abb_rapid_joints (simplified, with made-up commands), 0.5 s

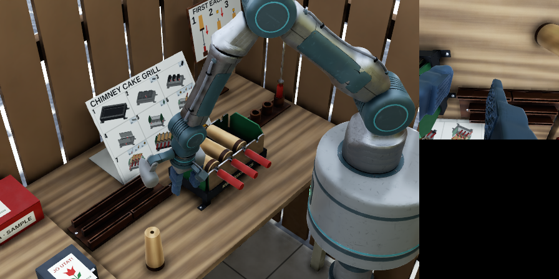R joints -27 42 115 -32 18 93, 510 197 186, 19 -9 -98, 59 81 4, 44. Torso joints 318. Base. Camera -3 1202 1325, 29 -70 -65, -92 -38 0
MoveAbsJ [-26.7,42.2,114.9,-31.6,17.8,92.6], v10, fine, tool0;
g_MoveTo 44.0;
Set_torso [318.1];
Set_base [0.0,0.0,0.0];

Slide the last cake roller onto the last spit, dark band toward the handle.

MoveAbsJ [-31.8,50.4,95.1,-8.8,36.4,93.1], v200, fine, tool0;
Set_base [0.1,0.0,0.0];
